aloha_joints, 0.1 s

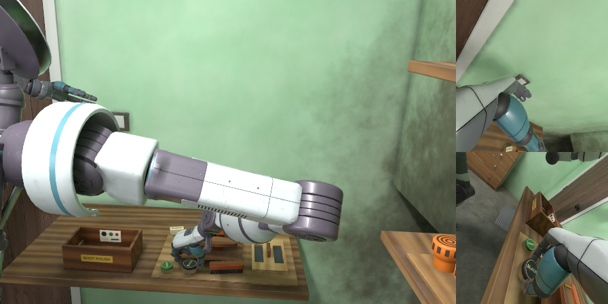R joints 41 81 -59 122 83 -27 -56, 474 -311 50, 30 -3 -95, 17 99 2, 30, tips 21 22 153, 22 90 154, 9 54 86. L joints 59 39 -10 117 70 -72 97, 708 156 558, 15 -97 -20, -92 -21 34, 119, tips 21 13 152, 30 -130 154, 6 -130 154. Torso joints 518. Camera -679 -621 811, 94 15 -29, 17 -98 3
[1.026, 0.689, -0.171, 2.044, 1.230, -1.258, 1.686, 1.00, 0.021, 0.013, 0.152, 0.030, -0.130, 0.154, 0.006, -0.130, 0.154, 0.713, 1.408, -1.026, 2.135, 1.442, -0.473, -0.985, 0.25, 0.021, 0.022, 0.153, 0.022, 0.090, 0.154, 0.009, 0.054, 0.086, 0.518]

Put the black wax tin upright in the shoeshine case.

[1.025, 0.689, -0.171, 2.043, 1.230, -1.257, 1.686, 1.00, 0.021, 0.013, 0.152, 0.030, -0.130, 0.154, 0.006, -0.130, 0.154, 0.750, 1.411, -0.997, 2.178, 1.469, -0.543, -0.973, 0.13, 0.022, 0.038, 0.151, 0.024, 0.076, 0.152, 0.009, 0.054, 0.083, 0.518]
